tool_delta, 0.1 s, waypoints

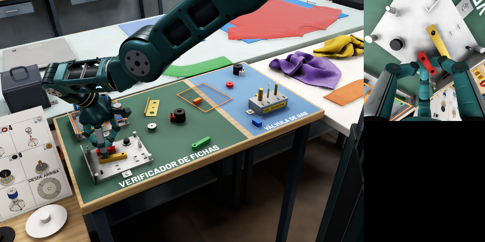R -254 575 700, 2 100 -9, -74 -4 -67, 8, tips 0 -8 150, 18 10 153, -6 4 150. Base. Camera 1479, -4 58 81, 100 6 0

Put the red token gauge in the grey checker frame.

R500499501500500500492t500501498i487492493m505497496 B500500500
